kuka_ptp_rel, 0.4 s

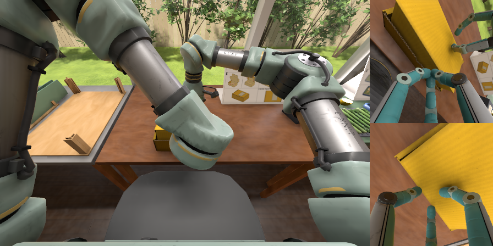R joints 101 14 -92 83 -116 113 92, 526 -30 856, -1 0 -100, -49 87 1, 40, tips 0 -29 146, 22 13 145, -25 14 147. L joints 134 -3 -109 137 -126 88 115, 368 -23 887, 63 0 -77, 77 -1 63, 0, tips 0 6 146, 7 -5 146, -7 -5 147. Torso joints 182. Base. Head 0 46. Camera 104 -1 1218, 69 0 -72, 0 -100 0

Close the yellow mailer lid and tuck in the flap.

R: PTP_REL {A1 0.06, A2 0.08, A3 0.05, A4 0.22, A5 0.00, A6 0.03, A7 0.13}
R: GRIP(45.6)
R: SET_index({index_x 3.0, index_y 1.0, index_z 0.2})
L: PTP_REL {A1 -4.40, A2 9.35, A3 -0.64, A4 -11.88, A5 18.02, A6 -5.25, A7 -24.18}
